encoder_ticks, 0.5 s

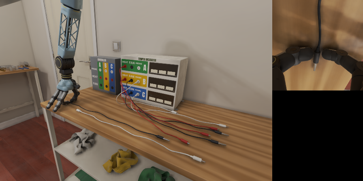R joints -31 81 21 86 -57 21 -96, 517 495 824, -1 6 -100, -100 -9 0, 16, tips 0 -21 158, 30 123 159, 0 18 160, -30 125 157. Torso joints 836. Camera 39 -326 1222, 81 49 -33, 53 -85 3
1699,2973,2284,3027,1397,2284,952,16,0,-21,158,30,123,159,0,18,160,-30,125,157,836

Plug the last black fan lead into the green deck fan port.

1696,2978,2281,3022,1395,2280,954,10,0,-16,158,30,125,157,0,14,160,-30,125,157,836
